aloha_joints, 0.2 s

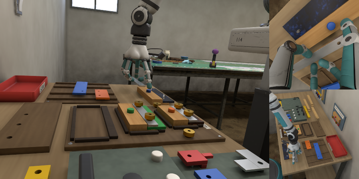R joints 31 38 114 2 26 -35, 469 -244 39, 3 0 -100, 100 2 3, 23, tips 0 -20 133, 94 -30 143, 11 15 133, -11 15 133, -102 -34 138. Torso joints 782. Base. Camera 672 543 195, -24 -94 -23, -97 23 8
[0.547, 0.667, 1.996, 0.039, 0.457, -0.607, 0.15, 0.000, -0.020, 0.133, 0.094, -0.030, 0.143, 0.011, 0.015, 0.133, -0.011, 0.015, 0.133, -0.102, -0.034, 0.138, 0.782, 0.000, 0.000, 0.000]

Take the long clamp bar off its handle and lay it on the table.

[0.563, 0.736, 1.855, 0.016, 0.534, -0.600, 0.05, 0.000, -0.016, 0.130, 0.094, -0.030, 0.143, 0.012, 0.012, 0.131, -0.011, 0.012, 0.131, -0.102, -0.034, 0.139, 0.782, 0.000, 0.000, 0.000]
